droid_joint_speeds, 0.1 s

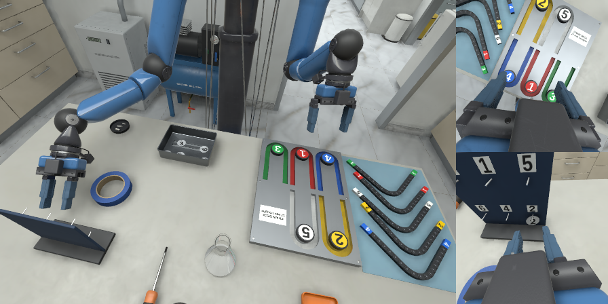R joints 41 19 73 42 -46 -56, 625 -543 73, 85 -10 -52, -7 -99 7, 40. L joints 0 0 136 0 -110 0, 462 216 189, 44 0 -90, 0 -100 0, 94. Torso joints 735. Base. Camera 911 -146 624, -63 9 -77, 7 100 6

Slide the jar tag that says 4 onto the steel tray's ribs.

[0.02, -0.04, 0.12, -0.05, -0.14, -0.02, 0.57, 0.00, 0.00, 0.00, 0.00, 0.00, 0.00, 0.00, 0.000, 0.000, 0.000, 0.00]
